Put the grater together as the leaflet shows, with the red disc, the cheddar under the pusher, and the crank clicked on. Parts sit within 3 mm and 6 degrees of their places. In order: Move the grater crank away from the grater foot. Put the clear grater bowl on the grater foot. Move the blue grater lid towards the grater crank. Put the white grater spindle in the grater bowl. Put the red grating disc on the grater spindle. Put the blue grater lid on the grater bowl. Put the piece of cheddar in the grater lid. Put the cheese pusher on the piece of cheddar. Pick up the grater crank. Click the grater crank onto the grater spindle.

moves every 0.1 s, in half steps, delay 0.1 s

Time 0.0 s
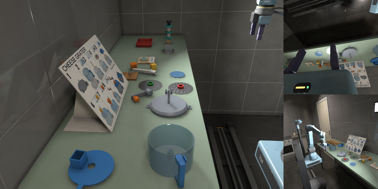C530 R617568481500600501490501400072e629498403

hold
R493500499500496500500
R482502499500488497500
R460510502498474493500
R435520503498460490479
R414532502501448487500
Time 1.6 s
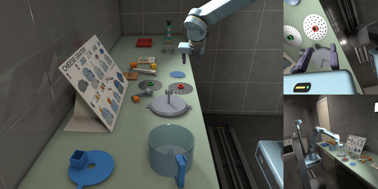C530 R551597484511594532597498474051e604510426

R386556506515434498500
R388554506517436499500
R388556506517434502500
R394554506514438505500
R408548505512448505500
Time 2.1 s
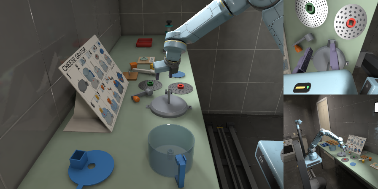C530 R520612484487589545594497533051e589522434

R428538505510460504500e470538527
R454528506507474504500
R479514505503488503500
R494504503501496501500
hold
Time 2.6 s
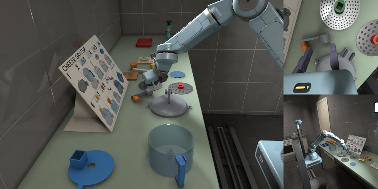C530 R508618485476586545585496553051e584528439

hold
hold
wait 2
R497510503
R495522506501500501500
R493536510
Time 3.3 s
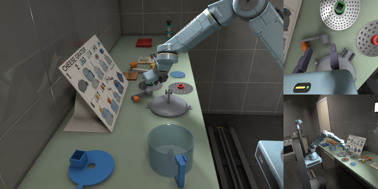C530 R508619485475586545585496553051e583529439

R493542510502500504500
R493540510
R495534506
R493524505
R494516503
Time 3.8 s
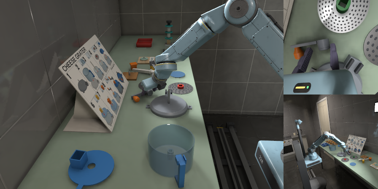C530 R507629488474585546585498553051e578534441

hold
R500502500
R500500500500500500475
hold
hold
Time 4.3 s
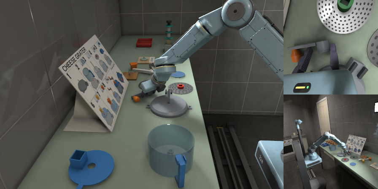C530 R506631488474585546585498553044e577535441

R500500500
hold
hold
hold
R500500500501500499490
hold
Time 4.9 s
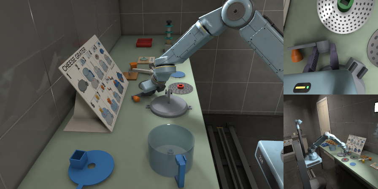C530 R506631488474585546585497553031e577535441

hold
hold
hold
R500488497499500499500
R500472492497502497500
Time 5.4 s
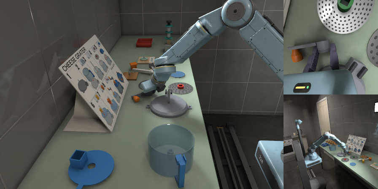C530 R506630488474585546585497553030e578535441

R497464468486506492500
R494466435472510486500
R492476403457512479500
R489486379447516475500e490514507
R489496367442518474500e478526509
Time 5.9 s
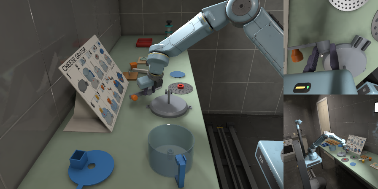C530 R505622468491597521589498545030e579533441

R487500363439518474500
R487502363440518477500
R486504365440518480500
R484508366438520481500
R485510375441518484500
